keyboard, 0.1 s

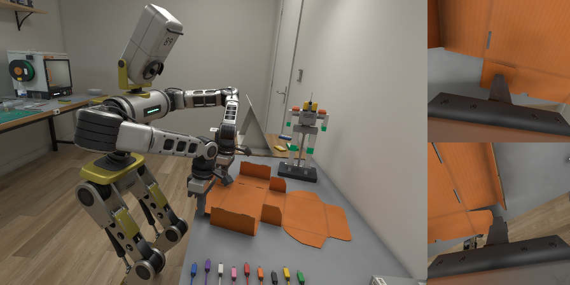R -12 452 652, 0 100 -1, -33 -1 -94, 0. L 71 468 892, 0 100 0, -33 0 -94, 0. Base. Camera 488, 2 33 95, 100 -6 0

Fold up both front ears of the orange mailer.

R> a2 f2 s5
